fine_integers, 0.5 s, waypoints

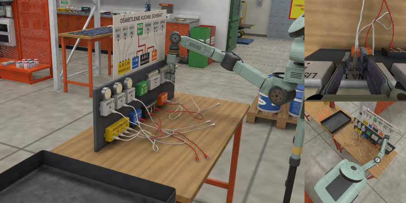R 872 8 200, 3 0 -100, -2 100 0, 22. Base. Camera 132 1888 729, 40 -86 -32, -90 -43 3
87247,800,20003,-372,31093,3,2172,0,0,0

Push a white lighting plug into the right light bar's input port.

80923,-2201,22003,4378,30764,-72,2174,-2,-9,0
